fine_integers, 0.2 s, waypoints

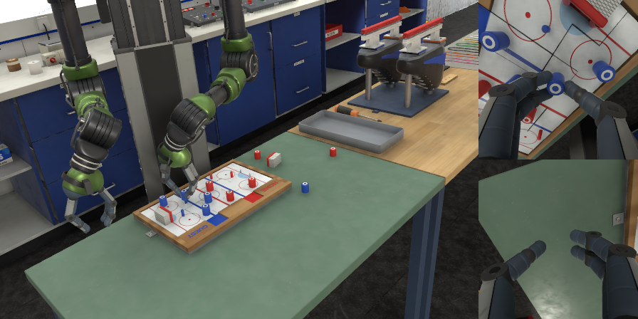R 411 -258 101, 0 0 -100, -30 95 0, 31, tips 0 -25 146, 12 23 147, -12 24 147. L 287 -26 55, 2 5 -100, -56 -82 -5, 11, tips 0 14 145, 12 -16 146, -12 -12 146. Base. Camera 1386 -126 693, -86 21 -46, 29 95 -10
41104,-25815,10132,4842,-31015,-1,3097,0,-2459,14559,1151,2339,14653,-1152,2357,14687,28676,-2578,5546,-29499,9134,-33,1110,0,1420,14501,1152,-1552,14628,-1151,-1247,14563,0,0,0

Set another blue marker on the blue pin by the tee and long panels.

41067,-25762,10097,4743,-31002,-132,3113,0,-2465,14555,1151,2449,14648,-1151,2415,14683,28689,-2578,4862,-29391,9165,-280,0,0,270,14045,1152,-268,14131,-1151,-642,14319,5,-3,-3
